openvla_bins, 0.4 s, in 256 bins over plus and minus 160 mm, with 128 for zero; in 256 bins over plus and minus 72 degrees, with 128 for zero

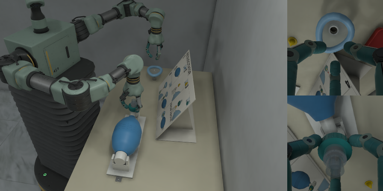R -48 51 1159, -1 78 63, -52 -54 66, 49, tips 0 -32 147, 28 16 146, -28 17 147. L 70 -238 1434, -1 78 63, 63 -48 60, 32, tips 0 24 146, 21 -12 146, -21 -12 147. Base. Camera 881, 1 -78 -63

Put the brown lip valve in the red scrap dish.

128 128 128 128 77 87 54 128 154 117 102 113 111 154 113 111 128 128 128 128 128 128 57 128 128 128 128 128 128 128 128 128 128 128 128
